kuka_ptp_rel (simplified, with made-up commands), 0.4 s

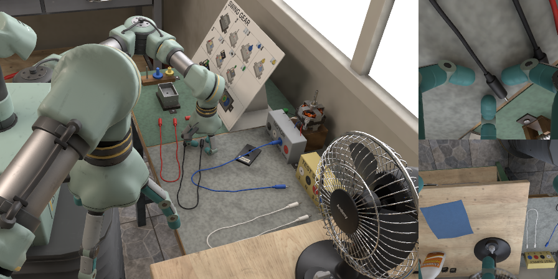R joints 167 54 -115 109 -97 150 105, 258 -301 396, -1 0 -100, 34 94 0, 142, tips 0 -82 147, 71 41 147, -71 41 147. L joints 92 55 -100 110 117 -104 79, 463 315 1, 2 10 -99, -99 16 0, 32, tips 0 24 132, 20 -12 132, -21 -12 133. Torso joints 301. Camera 314 -678 881, 13 75 -65, 99 -11 7

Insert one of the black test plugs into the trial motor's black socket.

L: GRIP(20.0)
L: SET_thumb({thumb_x 0.0, thumb_y -5.8, thumb_z -0.4})
L: SET_index({index_x -6.7, index_y 4.3, index_z -0.8})
L: SET_middle({middle_x 7.4, middle_y 4.2, middle_z -1.0})
